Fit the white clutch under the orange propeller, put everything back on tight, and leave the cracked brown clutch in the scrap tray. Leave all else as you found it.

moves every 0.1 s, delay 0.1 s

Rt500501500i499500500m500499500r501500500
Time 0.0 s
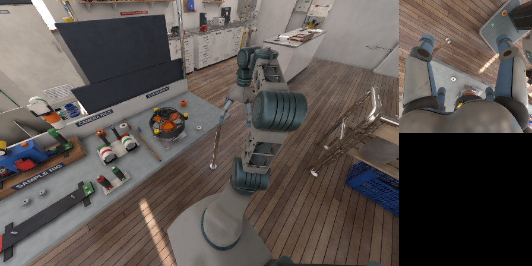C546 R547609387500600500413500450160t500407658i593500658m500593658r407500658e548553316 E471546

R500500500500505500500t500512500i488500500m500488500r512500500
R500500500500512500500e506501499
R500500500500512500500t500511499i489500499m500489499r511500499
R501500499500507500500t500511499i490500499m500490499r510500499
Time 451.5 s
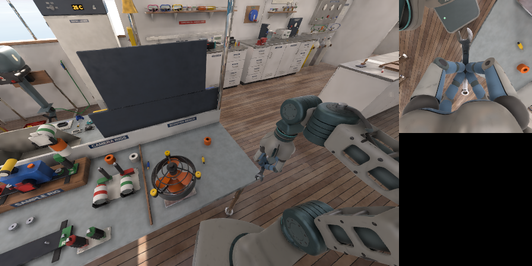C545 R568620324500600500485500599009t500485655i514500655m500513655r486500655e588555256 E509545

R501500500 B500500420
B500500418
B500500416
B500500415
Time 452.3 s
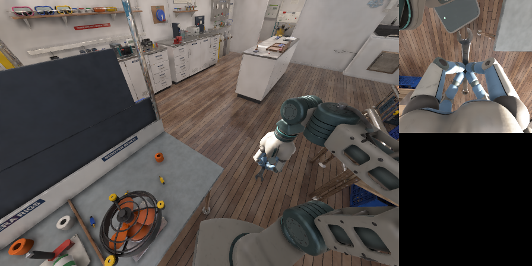C545 R568620324500600500485500599009t500485655i514500655m500513655r486500655e587555256 E509545

B500500416
B500500417
B500500419
B500500422
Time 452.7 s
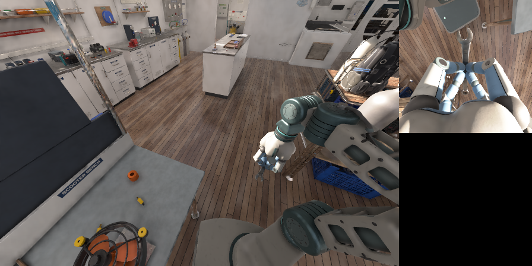C545 R568620324500600500485500599009t500485655i514500655m500513655r486500655e587555256 E509545

B500500424
B500500427
B500500431
B500500435
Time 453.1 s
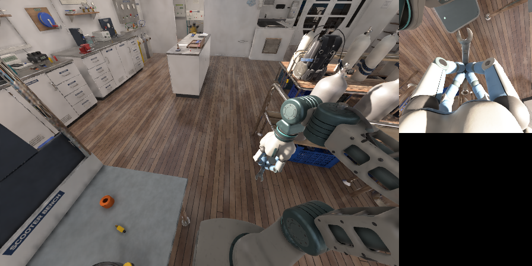C545 R568620324500600500485500599009t500485655i514500655m500513655r486500655e587555256 E509545

B500500438
B500500442
B500500447
R499499500 B500500452
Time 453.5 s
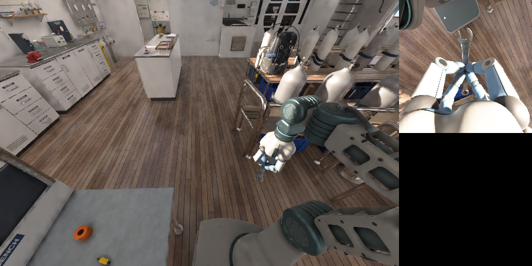C545 R568620324500600500485500599009t500485655i514500655m500513655r486500655e588555256 E509545

B500500456
B500500461
B500500467
B500500473
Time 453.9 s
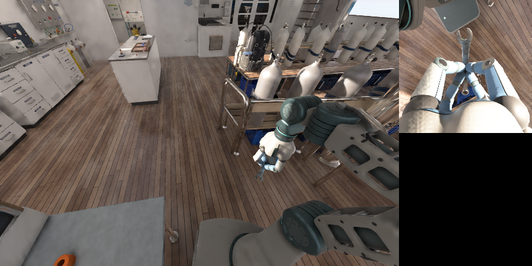C545 R568620324500600500485500599009t500485655i514500655m500513655r486500655e588555255 E509545

B500500478
R499500500 B500500483
B500500489
B500500495
